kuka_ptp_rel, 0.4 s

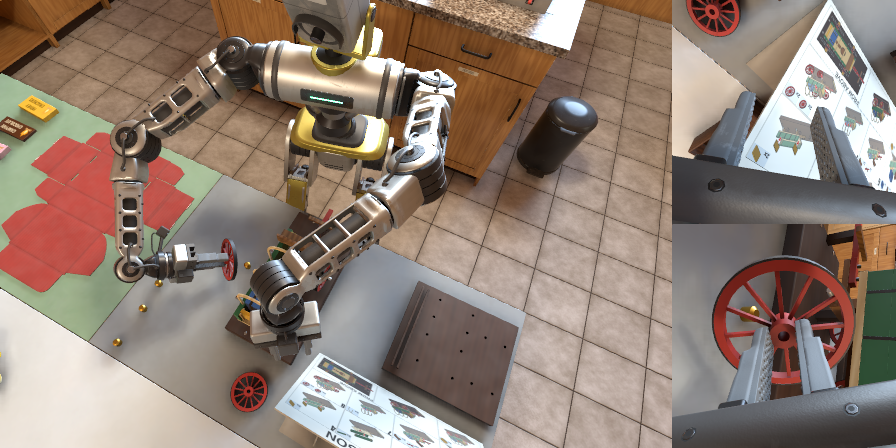R joints 68 44 -96 58 -34 92 149, 418 -205 60, -47 76 -45, -24 38 89, 19. L joints 109 0 -118 47 -71 78 -115, 616 56 236, 24 10 -97, -38 92 0, 46. Torso joints 383. Base. Camera 721 146 953, -47 -9 -88, -22 97 2

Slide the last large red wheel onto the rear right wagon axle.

R: PTP_REL {A1 -10.20, A2 2.92, A3 8.49, A4 -0.32, A5 17.42, A6 -12.14, A7 1.89}
R: GRIP(10.8)
L: PTP_REL {A1 0.03, A2 0.02, A3 0.00, A4 0.07, A5 -0.01, A6 -0.01, A7 0.04}
